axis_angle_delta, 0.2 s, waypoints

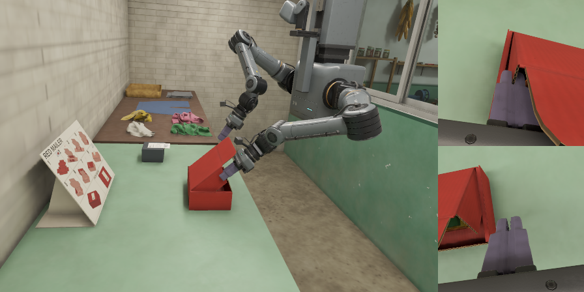R 458 -58 204, 52 -9 -85, -17 -99 0, 3. L 533 230 144, 74 -12 -67, -13 -99 4, 2. Base. Camera 896 1274 643, -29 -90 -32, -96 28 7

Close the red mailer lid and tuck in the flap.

right position: 1.3 4.0 4.9; rotation: 0.19 0.98 0.06 9.5; gripper: 0.0
left position: 0.0 -0.1 -0.1; rotation: 0.14 0.86 0.48 0.2; gripper: 0.0
base: 0.0 0.0 0.0
